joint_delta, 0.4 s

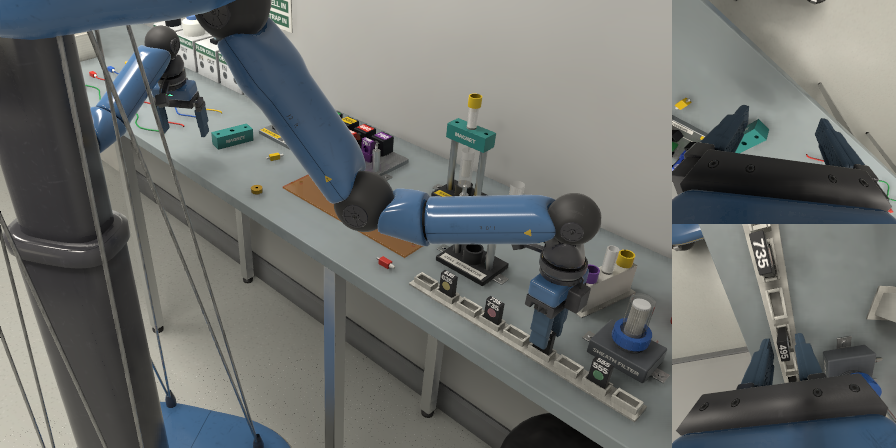R joints 94 29 74 0 -103 27, 38 -740 52, 0 0 -100, 85 -53 0, 32. L joints -13 11 108 0 -110 13, 504 117 86, 15 -4 -99, 0 100 -4, 94. Torso joints 722. Base. Camera -845 -616 824, 80 21 -56, 26 -97 0

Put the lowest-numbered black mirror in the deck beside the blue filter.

R501499503503501500468 B500500500
